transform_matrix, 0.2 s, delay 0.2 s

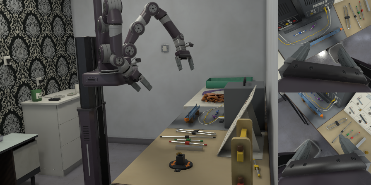R 259 -202 277, 49 45 -75, 78 -61 14, 94. L 440 279 335, 25 -34 -91, -67 -73 9, 94. Base. Camera 700 -1928 535, -26 95 -16, 97 25 -6
right matrix: 0.395 0.777 0.490 0.259 0.649 -0.613 0.450 -0.202 0.650 0.141 -0.747 0.277; gripper: 0.094
left matrix: 0.694 -0.675 0.251 0.440 -0.588 -0.733 -0.342 0.279 0.415 0.089 -0.906 0.335; gripper: 0.094
base: 0.000 0.000 0.000

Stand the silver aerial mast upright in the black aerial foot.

right matrix: 0.393 0.777 0.492 0.257 0.647 -0.614 0.452 -0.206 0.653 0.140 -0.744 0.277
left matrix: 0.694 -0.674 0.253 0.438 -0.590 -0.733 -0.338 0.275 0.414 0.086 -0.906 0.337
base: -0.001 -0.002 0.000
